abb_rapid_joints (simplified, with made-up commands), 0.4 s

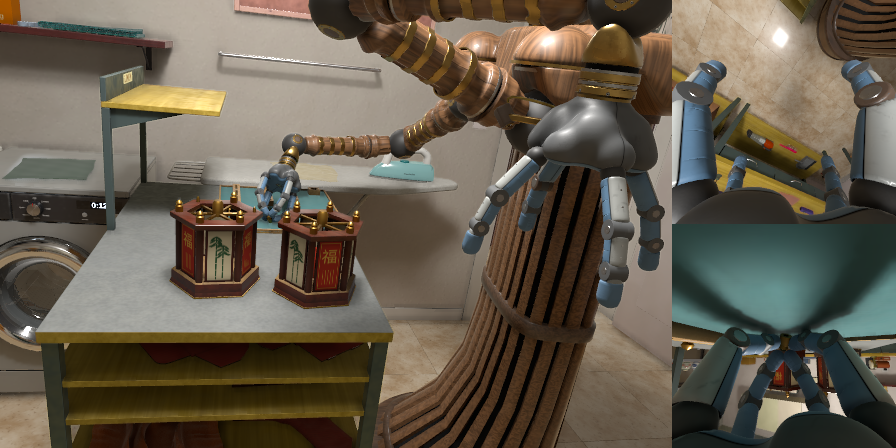R joints 81 62 -97 104 105 -62 -108, 629 -273 34, 17 75 -64, -59 60 54, 12, tips 0 -20 177, 19 3 176, 1 12 173, -12 -1 173. L joints 10 110 75 126 -115 -90 -49, 202 655 340, 0 0 -100, 0 -100 0, 195, tips 0 110 179, 110 0 179, 0 -110 179, -110 0 179. Torso joints 328. Base. Camera 511 1218 544, -6 -94 -33, -99 2 10
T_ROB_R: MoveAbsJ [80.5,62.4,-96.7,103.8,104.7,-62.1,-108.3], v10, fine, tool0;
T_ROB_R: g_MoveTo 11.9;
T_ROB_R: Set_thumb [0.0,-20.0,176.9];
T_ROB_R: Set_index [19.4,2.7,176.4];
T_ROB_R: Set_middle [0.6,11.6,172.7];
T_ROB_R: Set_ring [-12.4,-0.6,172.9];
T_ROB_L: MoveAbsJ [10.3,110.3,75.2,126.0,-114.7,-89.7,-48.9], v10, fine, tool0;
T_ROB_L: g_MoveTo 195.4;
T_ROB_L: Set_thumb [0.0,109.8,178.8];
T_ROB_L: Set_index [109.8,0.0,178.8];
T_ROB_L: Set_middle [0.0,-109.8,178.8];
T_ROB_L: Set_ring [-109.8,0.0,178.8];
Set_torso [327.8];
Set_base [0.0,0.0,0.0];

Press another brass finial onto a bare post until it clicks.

T_ROB_R: MoveAbsJ [81.1,62.3,-96.6,103.2,105.0,-62.9,-109.1], v30, fine, tool0;
T_ROB_R: g_MoveTo 12.6;
T_ROB_R: Set_thumb [-1.0,-16.8,175.9];
T_ROB_R: Set_index [17.6,-4.5,175.8];
T_ROB_R: Set_middle [0.3,15.6,175.3];
T_ROB_R: Set_ring [-16.1,-0.3,175.6];
Set_base [-0.1,0.0,0.0];
